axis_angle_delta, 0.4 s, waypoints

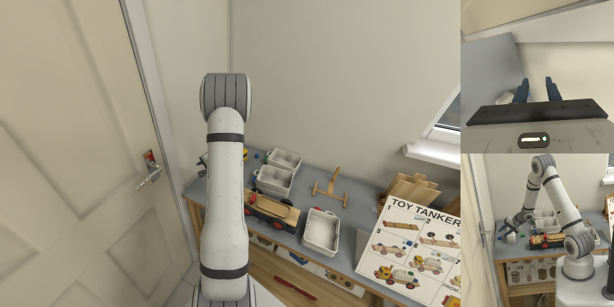R 507 -359 902, 76 -5 -64, 65 3 76, 35. Base. Head -51 39. Camera -23 84 1533, 49 -60 -63, -78 -63 0

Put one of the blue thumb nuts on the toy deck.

position: 2.2 -1.6 -1.0; rotation: -0.47 0.14 0.87 35.0
